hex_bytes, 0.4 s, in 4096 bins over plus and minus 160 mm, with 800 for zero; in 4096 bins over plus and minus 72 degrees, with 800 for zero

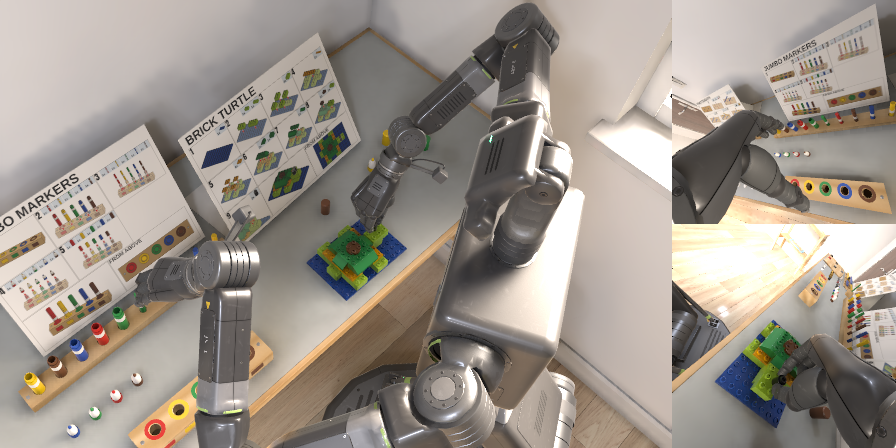R 136 1388 875, -1 100 0, -62 0 -78, 3, tips 15 35 124, 16 60 125, 7 45 63, -10 43 56, -22 42 51. L -212 1119 556, 0 100 0, 95 0 -32, 96, tips 15 12 123, 21 -106 124, 4 -106 125, -13 -107 122, -28 -104 102. Base. Camera 1455, 3 85 53, 100 -4 0

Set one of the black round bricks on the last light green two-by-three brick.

7FD7EA804800800800FEC800800800800800800800800800800800800800800800800800800800800800000800800800800800800800800800800800800800800800800800800
